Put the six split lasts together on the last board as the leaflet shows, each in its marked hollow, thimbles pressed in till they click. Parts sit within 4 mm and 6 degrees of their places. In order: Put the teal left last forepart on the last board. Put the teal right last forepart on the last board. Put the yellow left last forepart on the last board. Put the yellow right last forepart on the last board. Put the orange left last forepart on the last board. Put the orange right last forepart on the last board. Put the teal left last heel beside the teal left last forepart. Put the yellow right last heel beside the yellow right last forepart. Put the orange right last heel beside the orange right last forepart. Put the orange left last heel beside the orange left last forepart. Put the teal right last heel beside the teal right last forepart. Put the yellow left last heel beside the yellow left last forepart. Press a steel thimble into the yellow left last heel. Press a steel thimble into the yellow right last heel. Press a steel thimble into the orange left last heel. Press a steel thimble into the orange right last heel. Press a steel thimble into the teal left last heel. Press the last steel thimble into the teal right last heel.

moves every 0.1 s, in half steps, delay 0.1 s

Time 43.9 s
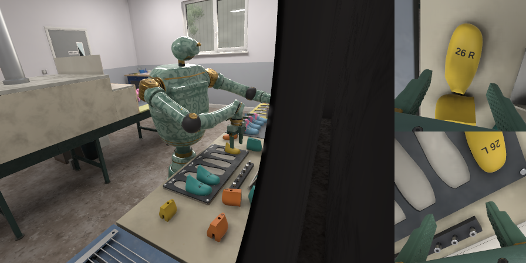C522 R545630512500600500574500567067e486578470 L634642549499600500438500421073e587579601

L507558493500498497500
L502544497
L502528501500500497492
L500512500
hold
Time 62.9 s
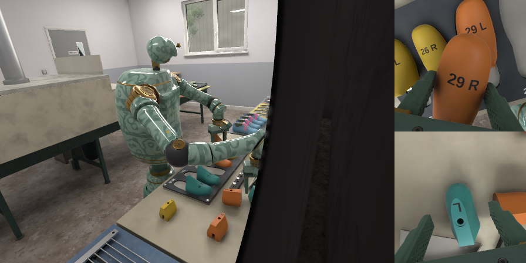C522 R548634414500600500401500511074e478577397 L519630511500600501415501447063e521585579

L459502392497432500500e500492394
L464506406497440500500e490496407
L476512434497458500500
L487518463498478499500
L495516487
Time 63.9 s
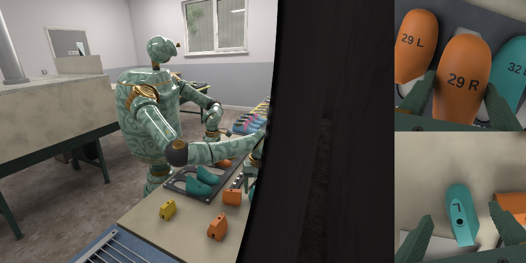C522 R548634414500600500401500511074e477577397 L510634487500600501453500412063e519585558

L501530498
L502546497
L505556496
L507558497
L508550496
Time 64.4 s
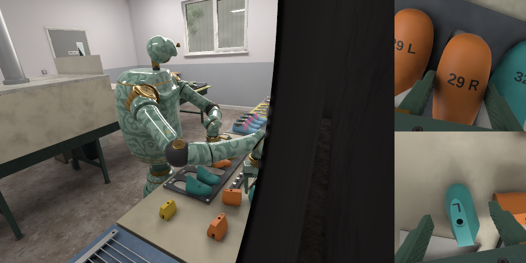C522 R548634414500600500401500511074e477577397 L511645486499600501453500412063e514591558

L505534496
L501522498
L497510500
hold
L500500500
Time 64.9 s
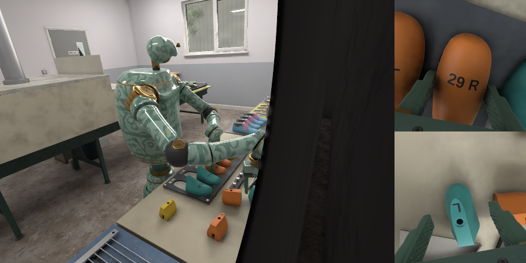C522 R548634414500600500401500511074e477577397 L512652486500600501453500412063e512594558

hold
hold
R504510515500498500500 L500500500500500500511
R509524529
R510546534500496500500
R508562533500496500500 L499496502
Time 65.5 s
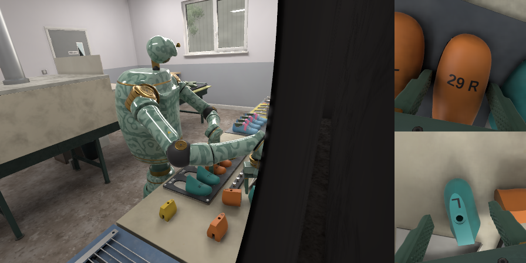C522 R550639418500600500400500510074e480580400 L512652486500600501453500412074e512594557

R505570521 L497478500e503498502
R503566507 L492456501
R499550502 L473434503
R497530500498500499490 L457422506
R498514499 L445424508500500500500
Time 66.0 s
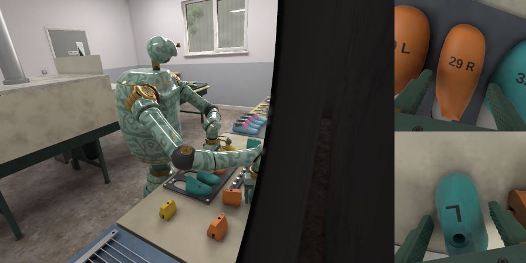C522 R550654421499600500400499509066e481586406 L507640486500600500453500412074e516589558

R500504500500500500482 L443436508500500500500
R500500500 L454456506
L468472504
L483486503
hold
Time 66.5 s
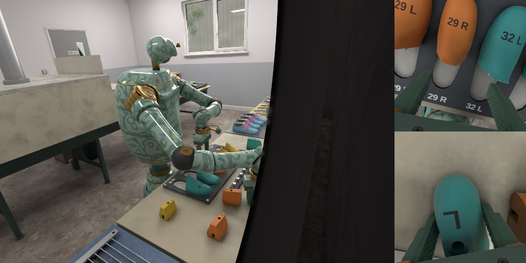C522 R550655421500600500400500509055e481587406 L497629488500600500453500412074e520582556

R500498500500500500490 L499500502500500500500
hold
hold
R499478502
R500454500 L500498500
R500426500
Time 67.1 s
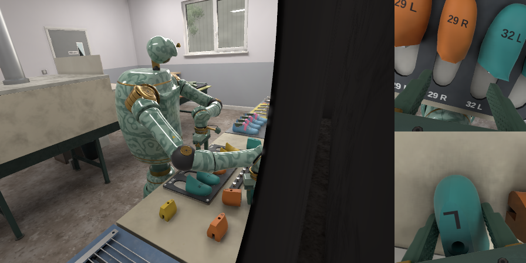C522 R551651421500600500400500509055e481585404 L497629488500600500453500412074e520582556

R497408500500500500500
R499404502
R499414502
R500436500
R500458500
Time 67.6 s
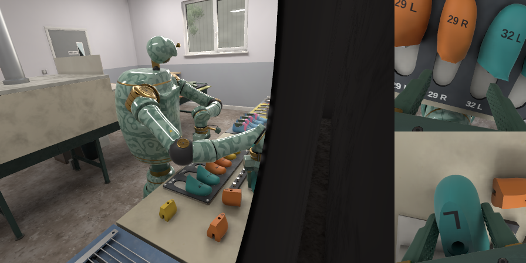C522 R550629421500600500400500508055e481576399 L497629488500600500453500412074e520582556

R498478499
hold
R499498502
hold
hold
hold
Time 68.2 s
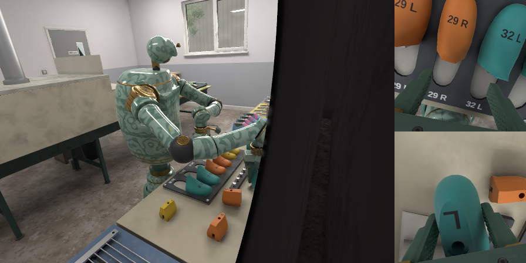C522 R550627421500600500400500509055e481575399 L497629488500600500453500412074e520582556

B500501497
B499505488
B498511475
B498516461
B498521449
B498525439
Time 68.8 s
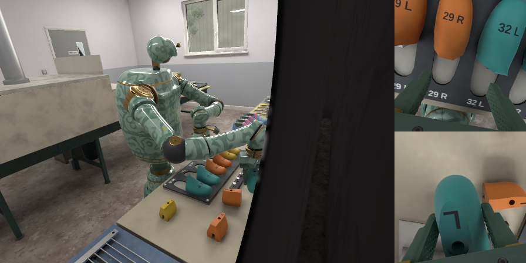C522 R542627416500600500401500517055e469575400 L495629487500600500446500416074e524582552

B497529431
B497531426
B497533422
B497533421
B497532423
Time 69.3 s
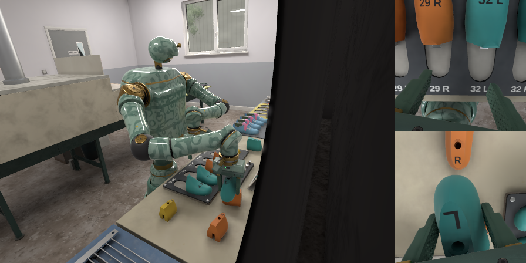C522 R513627406500600500409500542055e438575411 L486629487500600500426500433074e532582543

B497530428
B497527435
B497523444
R500498500 B498519456
B499514468
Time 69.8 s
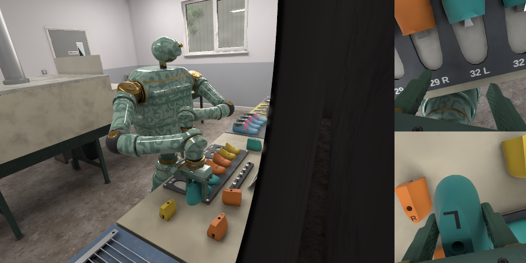C522 R486627404500600500422500562055e415575425 L479629490500600500412500452074e536582533

B499508482
hold
hold
hold
hold
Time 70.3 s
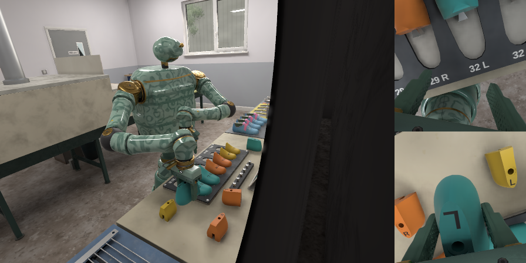C522 R481627405500600500425500566055e413575428 L478629490500600500410500456074e536582532

R499498526500512500500 L522500513500504500500
R494500553500526500500 L547500527500510500488
R494502584500540500500 L576502545500516500500e561508563
R492504607502550501500 L598504555500520500500e570510584
R490506623502558501500 L610504563500524500500e572508603
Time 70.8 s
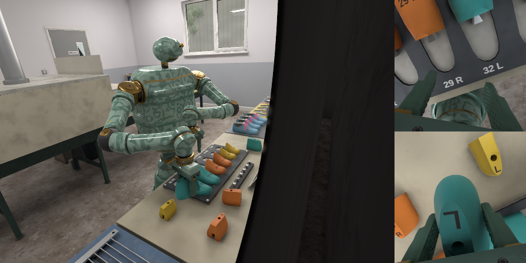C522 R481627417500600499440501580055e408575428 L490629496500600500407500464062e548583544

R490506628503562500500 L614504564500526500500e566504614
R489506630503562500500 L616504565501526498500e556500618
R487506631503564500500 L617506566501524498500e546498621
R490504631502564501500 L616506565501524498500e536494622
R490506631503562502500 L616506565501524498500e526488619
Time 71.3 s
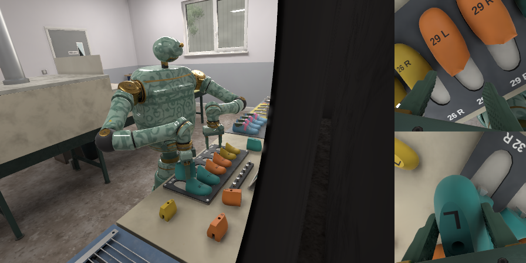C522 R478629450500600499492501600055e410576428 L520630513500600499401500486062e562583575

R491508629504562501500 L617504566501524498500e516482615
R492514625503562500500 L617504566503524500500e508478609
R506538595502550501500 L616504565501526498500
R520558558502536501500 L617504564500526500500
R521556522 L617504564500524500500
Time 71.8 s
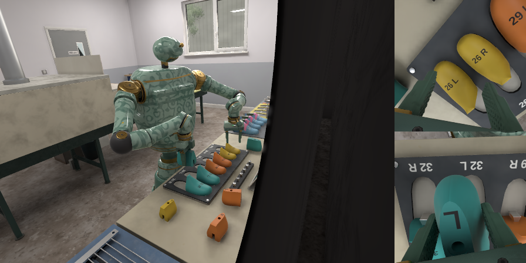C522 R478635479499600501541500591055e423583433 L550632530500600500400500508062e564577603

R516538502501506498500 L615504563501524498500
R508520496 L616504565500526497500
L616504565500526497500
L616502565500524500500
L614504564500524500500
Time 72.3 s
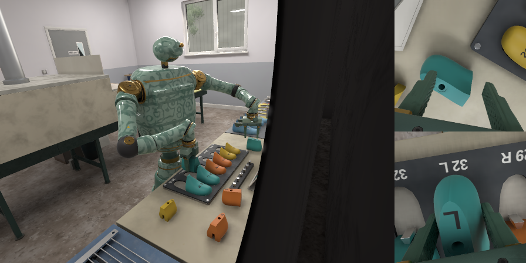C522 R481642480500600501546499589055e423587435 L581633546500600500405500530062e562570617

R500500500 L614504564500526497500
L612504563500526497500
L606502558501524498500
L594502550501520498500
L569502537501514498500
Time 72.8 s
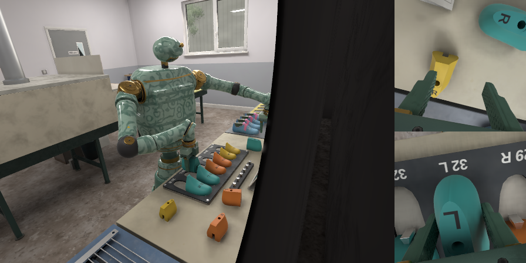C522 R481642480500600501546499589055e423587435 L610634563499600500413499550062e563569616

L544502524501510498500
L520500510
hold
hold
hold
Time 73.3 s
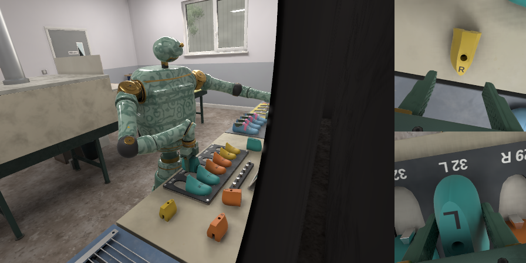C522 R481642480499600501546499589055e423587435 L618634567500600500417500555062e564570613

hold
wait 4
R500500500
R504500498
R508502496
R511502495
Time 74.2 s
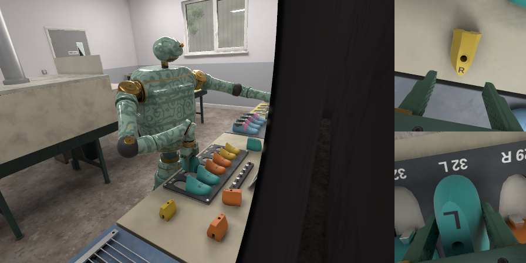C522 R481643479499600501546499589055e423587435 L618634567500600501417500555062e564570613

R508504496
R504506498
R501508498
R498510499
R497510500
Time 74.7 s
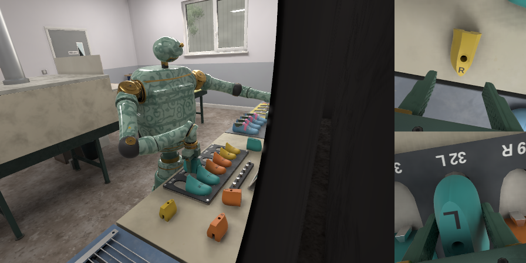C522 R483645478499600501546499589055e424588436 L618634567500600500417500555062e564570613

R499510502
R500508500
R500508500
R500510500
R500510500
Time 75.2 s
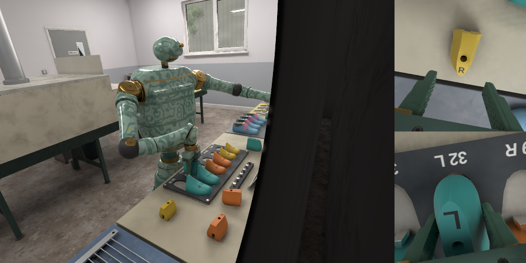C522 R483648478499600501546499589055e423589437 L618634567500600500417500555062e564570613

R500510500
R500508500
R500510500
R500510500
R500510500
